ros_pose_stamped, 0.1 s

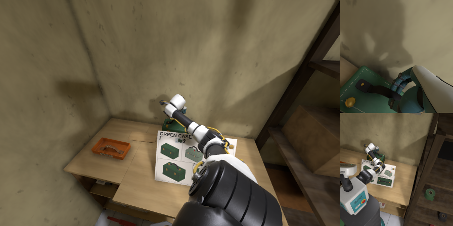R 410 -693 987, -4 1 -100, 38 -93 -3, 14, tips 15 31 124, 25 60 125, 6 61 125, -10 43 56, -22 42 51. Base. Head -54 37. Camera 42 -77 1568, 46 -65 -60, -81 -58 0
pose: {position: {x: 0.4096, y: -0.6933, z: 0.9865}, orientation: {x: -0.981, y: -0.193, z: 0.018, w: 0.010}}
gripper: {position: 0.0144}
thumb: {thumb_x: 0.0152, thumb_y: 0.0315, thumb_z: 0.1241}
index: {index_x: 0.0246, index_y: 0.0605, index_z: 0.1251}
middle: {middle_x: 0.0062, middle_y: 0.0613, middle_z: 0.1252}
ring: {ring_x: -0.0099, ring_y: 0.0430, ring_z: 0.0557}
little: {little_x: -0.0220, little_y: 0.0417, little_z: 0.0506}
base: {forward: 0.0000, left: 0.0000, turn_left: 0.000}
head: {pan: -0.951, tilt: 0.641}

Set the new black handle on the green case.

pose: {position: {x: 0.4089, y: -0.6923, z: 0.9864}, orientation: {x: -0.982, y: -0.189, z: 0.018, w: 0.011}}
gripper: {position: 0.0004}
thumb: {thumb_x: 0.0172, thumb_y: 0.0507, thumb_z: 0.1179}
index: {index_x: 0.0228, index_y: 0.0515, index_z: 0.1220}
middle: {middle_x: 0.0057, middle_y: 0.0531, middle_z: 0.1220}
ring: {ring_x: -0.0100, ring_y: 0.0424, ring_z: 0.0560}
little: {little_x: -0.0213, little_y: 0.0409, little_z: 0.0513}
